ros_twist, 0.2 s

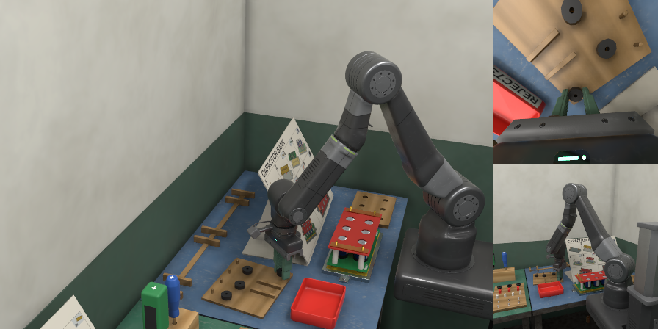R 458 196 802, -1 0 -100, 76 -65 0, 26. Base. Camera 108 1512 1766, 29 -85 -43, -94 -33 2

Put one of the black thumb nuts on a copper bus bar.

twist: {linear: {x: 0.001, y: -0.001, z: 0.019}, angular: {x: 0.00, y: 0.00, z: 0.00}}
gripper: {position: 0.000}
cmd_vel: {linear: {x: 0.000, y: 0.000}, angular: {z: 0.00}}
